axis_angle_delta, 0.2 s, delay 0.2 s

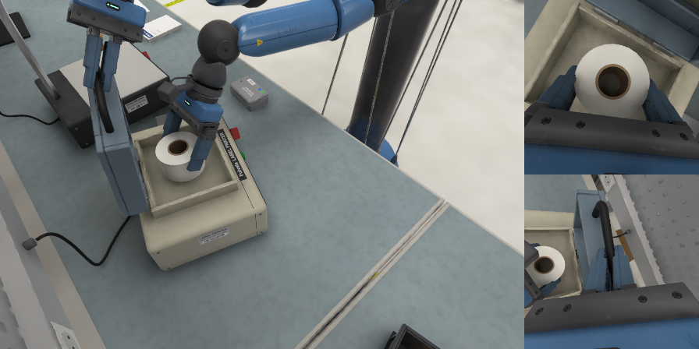R 819 -222 1204, 70 17 -69, 69 -45 58, 11. L 753 -168 1013, 56 -13 -82, -23 -97 0, 87. Camera 1010 222 1509, -48 -35 -80, -57 82 -2

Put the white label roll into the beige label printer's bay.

right position: 0.1 0.1 -0.2; rotation: -0.42 -0.87 0.26 0.8; gripper: 0.0
left position: 0.1 0.1 -1.1; rotation: -0.99 0.12 -0.13 0.1; gripper: 9.4
